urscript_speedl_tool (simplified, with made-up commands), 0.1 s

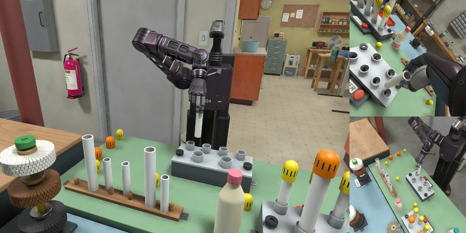R 106 304 843, 0 100 0, -13 0 -99, 18, tips 13 22 104, 20 54 105, 5 52 105, -8 35 47, -18 35 43. Base. Camera 1451, 1 37 93, 100 -3 0

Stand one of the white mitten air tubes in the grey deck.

speedl(in_tool([0.230, 0.033, 0.002, -0.01, 0.02, -0.21]), a=5)
rq_move(244)
set_thumb([0.000, 0.000, 0.000])
set_index([0.000, 0.000, 0.000])
set_middle([0.000, 0.000, 0.000])
set_ring([0.000, 0.000, 0.000])
set_little([0.000, 0.000, 0.000])
set_base([0.000, 0.000, 0.00])
